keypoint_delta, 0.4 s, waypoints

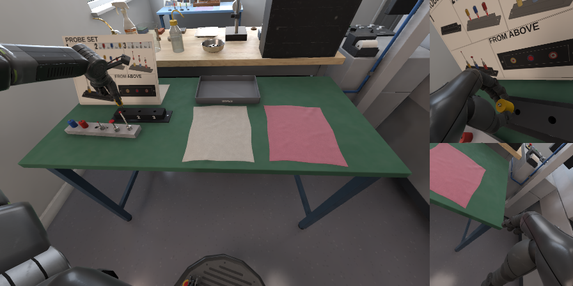R 481 280 106, 0 100 0, 29 0 96, 96, tips 15 -12 123, 21 106 124, 4 106 125, -13 107 122, -28 104 102. L -425 383 590, 0 100 1, 57 1 -82, 17, tips 15 -30 124, 24 -62 125, 6 -62 125, -10 -43 56, -22 -41 51. Base. Camera 1294, -3 75 66, 100 4 0

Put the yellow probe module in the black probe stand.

R500500500 L501508498491500513508500488t501489497i500504499m500505498r500500500l501500500
